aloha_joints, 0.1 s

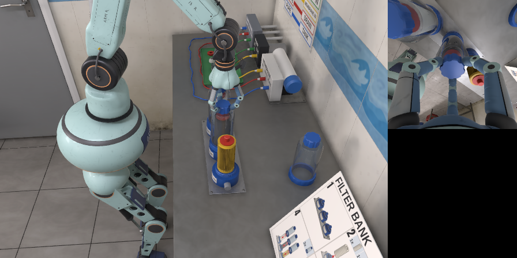R joints 12 6 124 2 44 63, 356 -74 236, -1 1 -100, 23 -97 -1, 43, tips 0 -29 146, 26 15 146, -25 15 146. Torso joints 291. Base. Camera 248 -941 931, 1 74 -68, 100 -4 -3
[0.207, 0.113, 2.161, 0.041, 0.760, 1.101, 0.30, 0.000, -0.029, 0.146, 0.026, 0.015, 0.146, -0.025, 0.015, 0.146, 0.291, 0.000, 0.000, 0.000]

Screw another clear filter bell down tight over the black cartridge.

[0.208, 0.113, 2.161, 0.042, 0.760, 1.580, 0.20, 0.000, -0.005, 0.136, -0.004, -0.002, 0.130, 0.002, -0.001, 0.131, 0.291, 0.000, 0.000, 0.000]
